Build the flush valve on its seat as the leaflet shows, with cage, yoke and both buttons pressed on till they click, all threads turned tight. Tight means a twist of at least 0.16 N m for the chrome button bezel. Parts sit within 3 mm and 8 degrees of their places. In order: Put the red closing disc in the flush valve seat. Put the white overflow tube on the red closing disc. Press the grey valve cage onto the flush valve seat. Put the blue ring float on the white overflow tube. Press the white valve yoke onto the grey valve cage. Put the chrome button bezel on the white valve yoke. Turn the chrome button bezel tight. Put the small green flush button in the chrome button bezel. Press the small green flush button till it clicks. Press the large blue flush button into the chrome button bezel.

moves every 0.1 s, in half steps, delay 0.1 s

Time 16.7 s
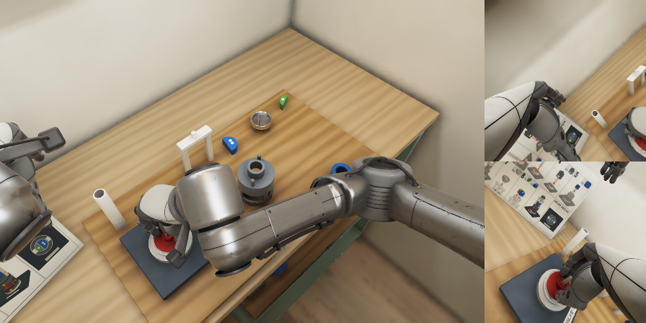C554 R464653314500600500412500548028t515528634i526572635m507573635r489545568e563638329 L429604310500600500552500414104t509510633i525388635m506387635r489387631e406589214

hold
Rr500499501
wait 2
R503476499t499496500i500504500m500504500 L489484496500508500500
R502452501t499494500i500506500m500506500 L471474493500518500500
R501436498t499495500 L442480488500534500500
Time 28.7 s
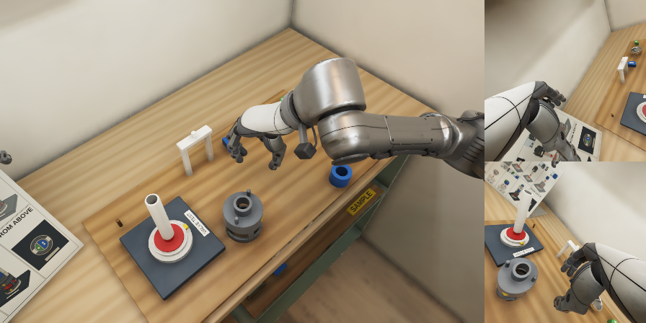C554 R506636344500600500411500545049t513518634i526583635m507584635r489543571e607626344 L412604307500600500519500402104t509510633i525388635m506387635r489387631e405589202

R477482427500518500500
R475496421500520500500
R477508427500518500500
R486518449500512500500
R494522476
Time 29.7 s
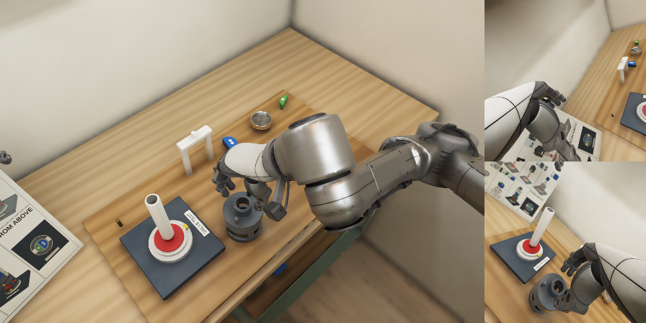C554 R500639325500600500419500558049t513518634i526583635m507584635r489543571e592631342 L412604307500600500519500402104t509510633i525388635m506387635r489387631e405589202

hold
hold
R502514501
R502528501t501504500i500498500m500498500
R504532500t501507500i500495500m500495500
R504528500t502510500i500491500m500492500
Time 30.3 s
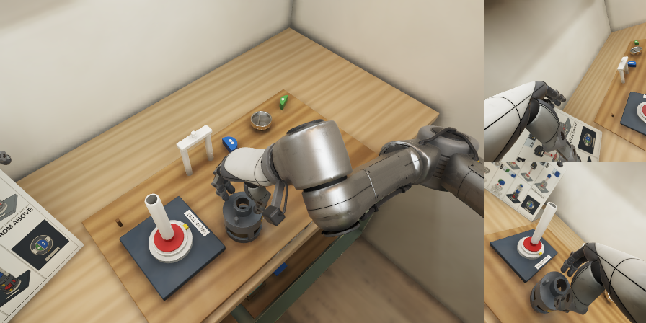C554 R500643325500600500419500558044t514521634i526581635m507582635r489543571e594633341 L412604307500600500519500402104t509510633i525388635m506387635r489387631e405589202

R503518499t502511500i500490500m500490500
Rt501504500m500490500
Rt500497500i500498500m500495500
Rt501507498i499497499m500498499
Rt502521495i499492498m500495497r500500498
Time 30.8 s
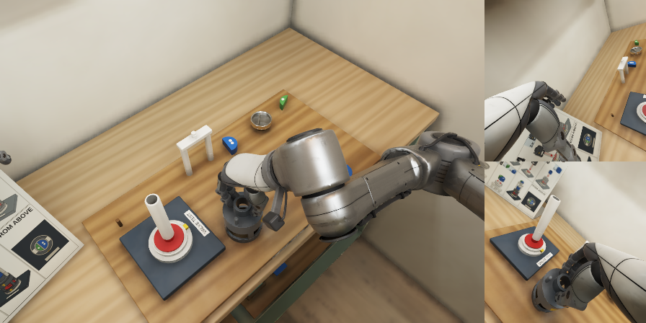C554 R500646325500600500419500558031t514525634i526573635m507572636r489543571e595635340 L412604307500600500519500402104t509510633i525388635m506387635r489387631e405589202

Rt503532490i498487496m500490495r500500497
R503494499500498500500t503532489i498484495m499487494r500500497
R503476499500494500500t503531489i498483495m499486495r500500497
R501452498500488500500t503530489r500500497
R497426497500476500500t503530489r500500497e492446525
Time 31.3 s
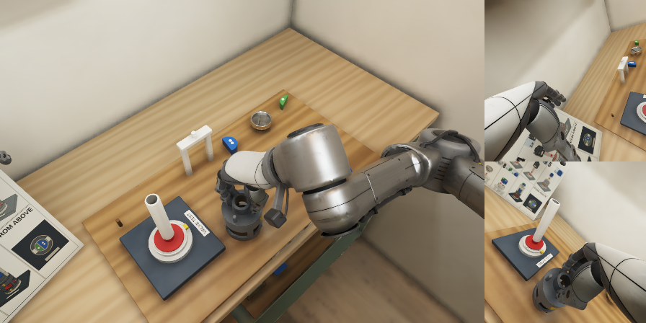C554 R500643325500600500417500556027t515530634i526573635m506572635r489544567e594634340 L412604307500600500519500402104t509510633i525388635m506387635r489387631e405589202

R491406496500464500500t503530489r500500497
R483396493499456502500t503530489r500501497
R476396490499450502500t503530489r500501497
R466400489499446502500t503530489
R456404485500444500500t503530489r500501498
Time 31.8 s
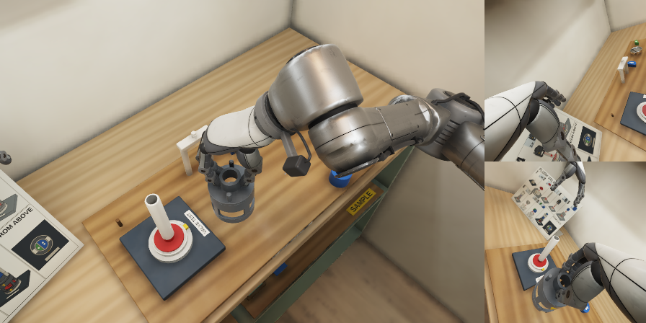C554 R493616323500600500401500516027t515530634i526573635m506572635r489545562e587612348 L412604307500600500519500402104t509510633i525388635m506387635r489387631e405589202

R447410481498444499500t503530489i497482495
R438416478497444501500t503530489r500501499
R428428476499446502500t503530489r499501499
R424440474499450502500t502530489
R424462474499458502500t502530489
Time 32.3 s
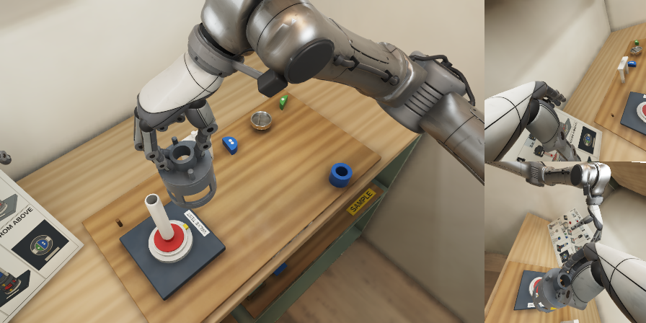C554 R475595318501600500406501465027t515530634i526573636m506572635r489546560e567595346 L412604307500600500519500402104t509510633i525388635m506387635r489387631e405589202

R432484476499468502500t502530489
R455506484501480503500t502530489
R480520492501488503500t502530489
R496516499t502530489
R502506501499498502500t502530489 L504496500
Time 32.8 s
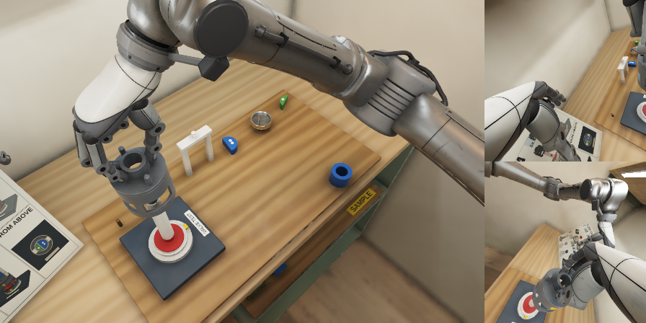C554 R464596314501600500414501449027t515530634i526573636m506572635r488546560e556593341 L412604307500600500519500402104t509510633i525388635m506387635r489387631e405589202

R503502499t502530489
Rt502530489
Rt502530489
Rt502530489
Rt502530489
Rt502530489
Rt501530489
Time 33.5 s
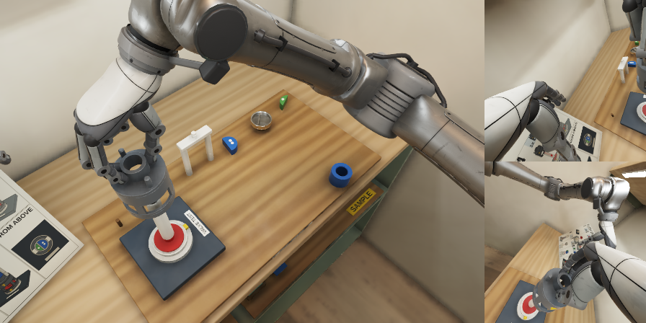C554 R464597314500600500414500448027t515530634i526573636m506572635r488546560e556593341 L412604307500600500519500402104t509510633i525388635m506387635r489387631e405589202

Rt501530489
R503500499t501530489
R504518500t501530489i498482494
R504540500t501530489
R504556500t501530489
R504564500t501530489
R504558500t501530489
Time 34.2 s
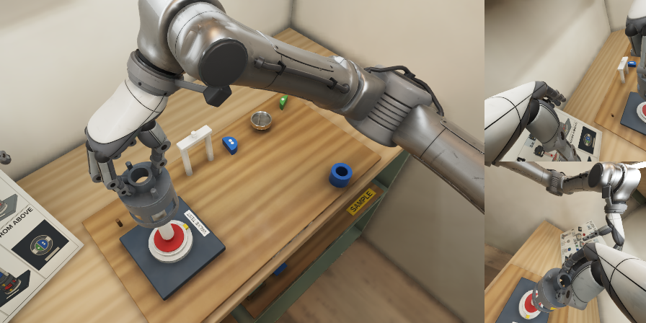C554 R464607314500600500414500448027t515530634i526573635m506572635r488546560e558599342 L412604307500600500519500402104t509510633i525388635m506387635r489387631e405589202

R504546500t501530489
R504536500t501530489
R504534500t501530489e502530494
R503544497t501530489
R501554496t501530489m500487495
